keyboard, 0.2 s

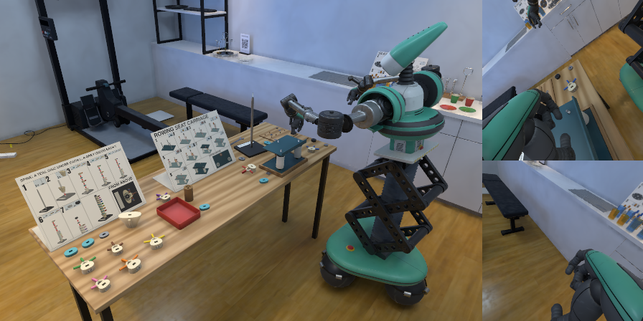R 706 771 2138, -34 94 6, 16 0 99, 34, tips 16 13 110, 15 80 110, 6 44 74, -10 40 66, -21 39 60. L 290 743 1599, -4 100 -2, -56 -4 -83, 14, tips 17 -26 107, 17 -66 108, 6 -43 74, -10 -40 66, -22 -39 60. Base. Camera 940, 0 49 87, 100 -1 0

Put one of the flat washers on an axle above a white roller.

L> f1 w2 i1 q9 l2 x2 thumb 0 -1 -1 index 0 1 0 middle 0 0 -1
